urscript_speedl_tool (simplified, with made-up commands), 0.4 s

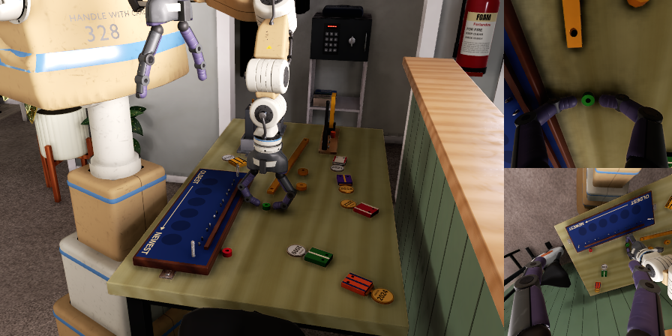R -134 200 799, 0 100 0, 58 0 81, 126, tips 0 -74 146, 0 74 147. L 36 531 941, 0 100 0, 95 0 -33, 30, tips 0 24 130, 0 -23 131. Base. Camera 533, 0 42 91, 100 -1 0

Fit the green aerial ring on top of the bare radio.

right: speedl(in_tool([0.001, 0.000, 0.000, 0.00, 0.00, 0.00]), a=5)
right: rq_move(0)
right: set_thumb([0.000, 0.000, 0.000])
right: set_index([0.000, 0.000, 0.000])
left: speedl(in_tool([0.001, -0.002, 0.009, 0.00, 0.00, 0.00]), a=5)
left: rq_move(195)
left: set_thumb([0.000, 0.000, 0.000])
left: set_index([0.000, 0.000, 0.000])
set_base([0.000, 0.000, 0.000])
